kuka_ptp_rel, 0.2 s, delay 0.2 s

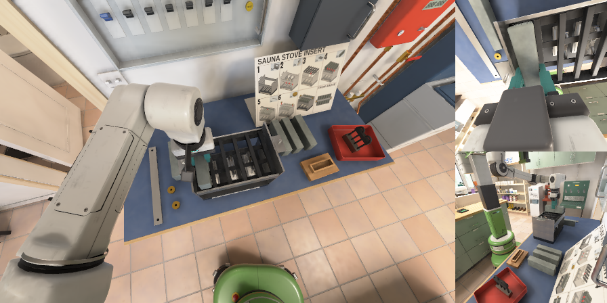R joints -94 74 92 102 -74 -92 -23, 667 284 226, 0 0 -100, 25 -97 0, 34. Torso joints 534. Camera 502 197 651, 41 1 -91, 3 -100 0

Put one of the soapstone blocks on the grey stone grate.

PTP_REL {A1 -0.14, A2 -0.42, A3 0.37, A4 -0.16, A5 0.48, A6 0.31, A7 0.19}
GRIP(21.7)
